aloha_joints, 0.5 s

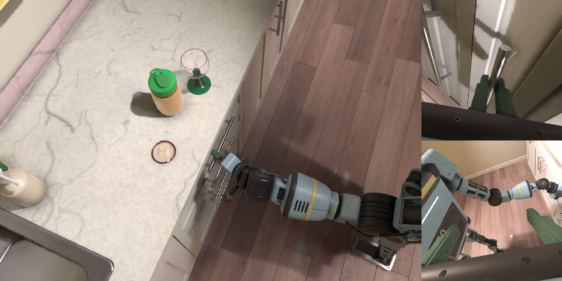R joints 93 26 -37 93 -56 93 -25, 406 -57 493, -35 79 -50, 94 31 -16, 110. L joints 47 8 16 58 -138 40 51, 705 356 39, 87 -19 -45, 47 10 88, 12. Torso joints 487. Camera 397 670 1055, 31 -31 -90, -82 -57 -9
[0.823, 0.137, 0.271, 1.020, -2.417, 0.702, 0.895, 0.11, 1.621, 0.456, -0.648, 1.619, -0.972, 1.626, -0.430, 1.00, 0.487]

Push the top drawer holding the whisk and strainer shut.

[0.841, 0.141, 0.267, 0.978, -2.408, 0.687, 0.878, 0.00, 1.623, 0.453, -0.650, 1.614, -0.973, 1.628, -0.432, 1.00, 0.487]
